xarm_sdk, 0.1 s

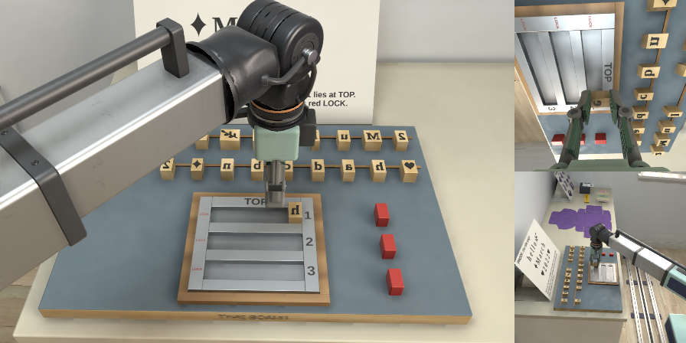R 554 556 86, 0 1 -100, -2 100 1, 27. Camera 551 103 584, -3 70 -72, 100 4 -1
arm.set_servo_cartesian([554.0, 556.0, 86.5, 179.7, -0.1, -179.0])
arm.set_gripper_position(239)

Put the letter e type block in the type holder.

arm.set_servo_cartesian([554.3, 546.3, 69.6, 180.0, -0.1, -179.0])
arm.set_gripper_position(160)
